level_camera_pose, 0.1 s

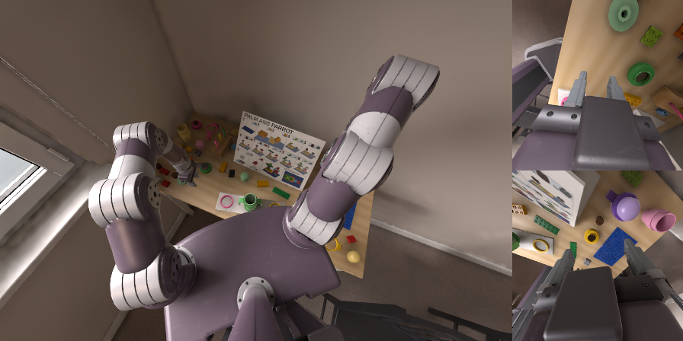R 336 693 407, 0 100 0, 95 0 32, 94. L -307 840 384, 1 100 -1, 11 1 99, 40. Base. Camera 936, 0 89 46, 100 0 0
R584673352500600500595500532094 L423710346501600499511501599040 B500500500

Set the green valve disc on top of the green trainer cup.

L409714352500600499522501598040
